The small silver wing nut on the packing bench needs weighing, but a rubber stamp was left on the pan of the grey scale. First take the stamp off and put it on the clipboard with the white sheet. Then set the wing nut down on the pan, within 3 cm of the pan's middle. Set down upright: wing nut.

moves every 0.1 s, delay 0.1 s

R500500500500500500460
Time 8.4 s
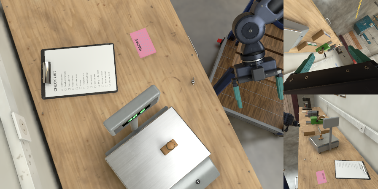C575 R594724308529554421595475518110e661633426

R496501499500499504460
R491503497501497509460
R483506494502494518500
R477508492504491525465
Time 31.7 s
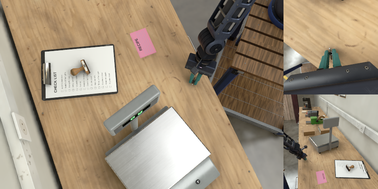C575 R557801348486591461406500534012e615647428

R500464500
R500462500
R500467500
R500479500
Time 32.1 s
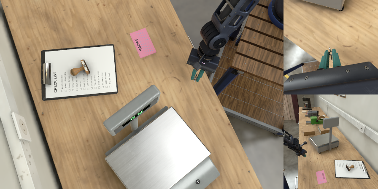C575 R557790348486591461406500534012e623643429

R500490500
hold
R500499500
hold
R500498499
R498491495
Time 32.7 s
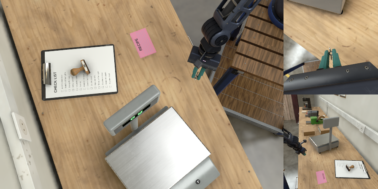C575 R557786348486591461406500534012e628641430

R495482489
R490470480500502500500
R487463473500504500500
R485458463500506500500
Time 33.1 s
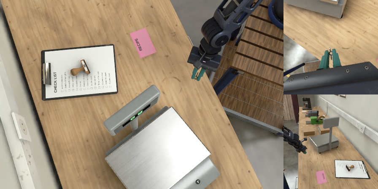C575 R555779343485591461406500535012e632640428

R483457456500508500500
R482462448500509500500
R483470444500509500500
R484481439500509501500e492510463
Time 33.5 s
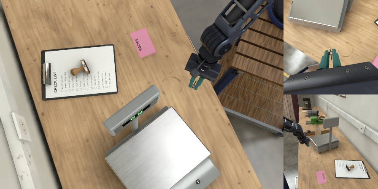C575 R550766330482591462410500543012e634640423

R485489437500510501500e489513458
R484496434500510501500e486517453
R482500435500510500500e484520452
R478502437499509500500e482523451
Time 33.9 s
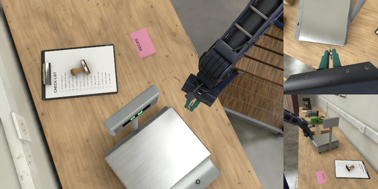C575 R544761308478591465415500553012e630644409

R473502439499509501500
R465502444499509501500
R459503448500508501500
R456507456500507500500
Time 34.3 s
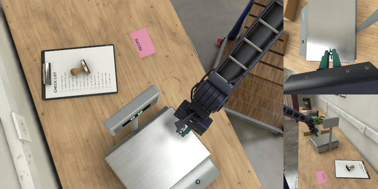C575 R536762286474591467422500562012e624653391

R458512462500505500500
R466521471
R475527479499501501500
R485530489
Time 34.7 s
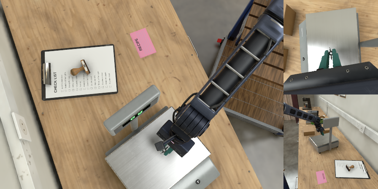C575 R520767271472591470426500568012e612668376

R493527495
R498522499
R500515500
R500509500
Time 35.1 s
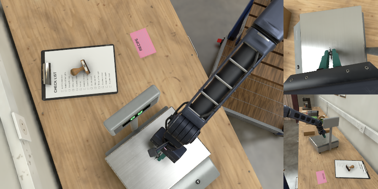C575 R517776269471591469426500568012e609672373

hold
hold
R500501500500500500524
hold
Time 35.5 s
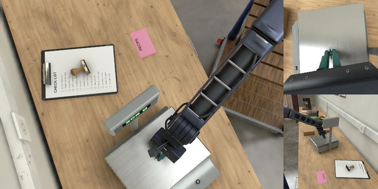C575 R517777269471591469426500568012e609672373

hold
hold
hold
hold
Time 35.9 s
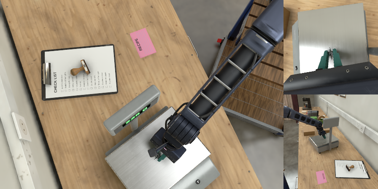C575 R517777269471591469426500568035e609672373

R501500500
R503492503
R506482506500500499540
R510466511500500500540
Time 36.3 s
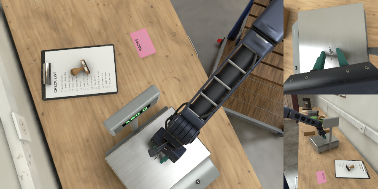C575 R518776269471591469426500568046e610670374

R513457514501500500540
R516451516500500500534
R515453516
R513459514
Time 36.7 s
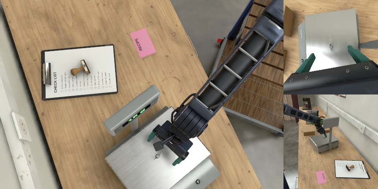C575 R522761274471591469426500568110e617661382

R511466511
R508474508
R506481506
R503490503
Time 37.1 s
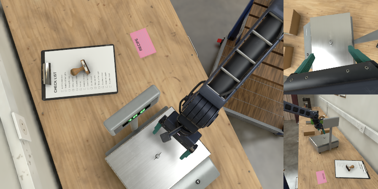C575 R526750278472591469426500568110e621657386

hold
hold
hold
hold
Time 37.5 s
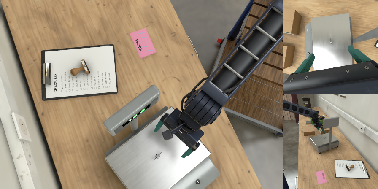C575 R526748279472591469426500568110e621656387

hold
hold
hold
hold
